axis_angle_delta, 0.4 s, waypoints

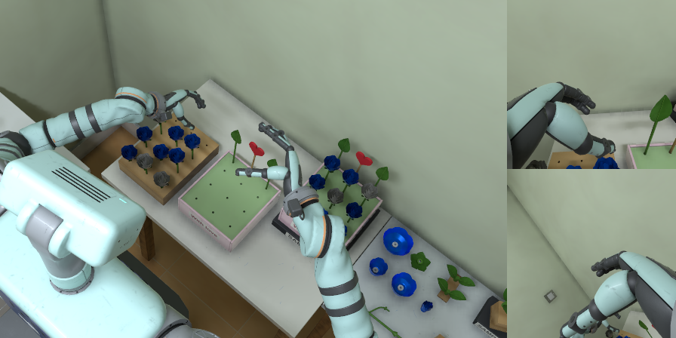R 370 -66 591, -25 96 -10, 96 26 12, 81, tips 13 -10 103, 18 89 104, 3 90 105. L 541 215 224, 29 -59 -75, -94 -34 -9, 54, tips 13 -6 105, 18 -73 105, 3 -73 105. Base. Camera -125 -348 1537, 43 23 -87, 63 -77 10

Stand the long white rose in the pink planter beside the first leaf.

right position: 0.0 0.0 0.0
left position: -3.6 7.7 -2.0; rotation: -0.11 0.10 0.99 25.4; gripper: 5.4; thumb: 0.0 0.0 0.0; index: 0.0 0.0 0.0; middle: 0.0 0.0 0.0
base: 0.0 0.0 0.0
